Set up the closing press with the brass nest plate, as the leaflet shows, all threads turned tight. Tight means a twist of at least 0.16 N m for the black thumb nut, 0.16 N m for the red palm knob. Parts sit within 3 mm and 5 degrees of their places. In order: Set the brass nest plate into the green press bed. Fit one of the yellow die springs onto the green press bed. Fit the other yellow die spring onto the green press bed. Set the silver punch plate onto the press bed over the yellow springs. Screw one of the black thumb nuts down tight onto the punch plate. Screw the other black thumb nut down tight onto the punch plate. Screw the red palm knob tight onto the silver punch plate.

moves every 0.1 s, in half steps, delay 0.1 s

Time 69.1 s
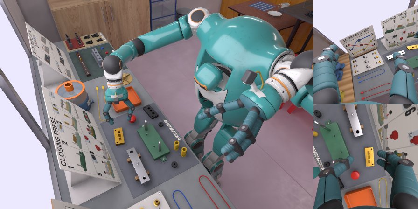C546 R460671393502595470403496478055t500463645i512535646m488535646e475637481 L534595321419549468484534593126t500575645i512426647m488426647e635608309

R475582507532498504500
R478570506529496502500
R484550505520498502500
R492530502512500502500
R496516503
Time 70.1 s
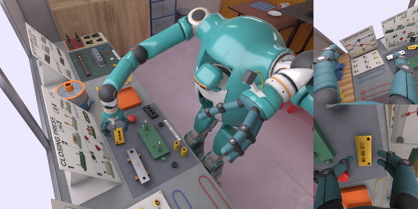C546 R453693395500600500403500475056t500462645i512536646m488536646e478638466 L534595321419549469484534593126t500575645i512426647m488426647e635609309

R506526497t500503500i500498500m500498500
R504530497t500509499i500493500m500493500
R503526499t500504501
R501518498
R501510498t500503501i500496501m500496501
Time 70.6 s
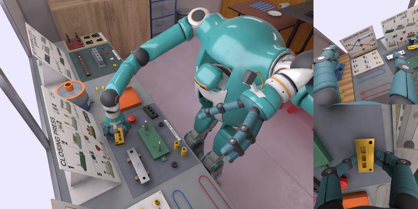C546 R454700395500600500403500474041t500471645i512529646m488529646e480640465 L534595321419549469484534593126t500575645i512426647m488426647e635609309

Rt500501500i500496500m500496500
Rt500499500i500496500m500496500
Rt500499500i500498500m500495500
Rt500507498i500495499m500496499
Rt500518495i500488497m500488497
Rt500526491i500481494m500481494
Rt500526490i500480493m500480493
R500498500t500526490i500479493m500479493
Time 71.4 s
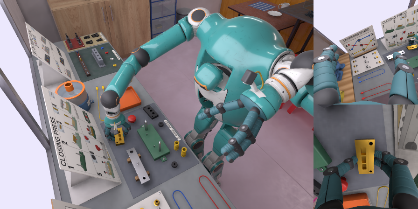C546 R454700395500600500403500474034t500474645i512525646m488525646e480641465 L534595321419549469484534593126t500575645i512426647m488426647e635609309

R502490501
R507478499
R518460496500496500500
R531444494500494500500
R544426490500492500500
R556418490500492500500e490472501
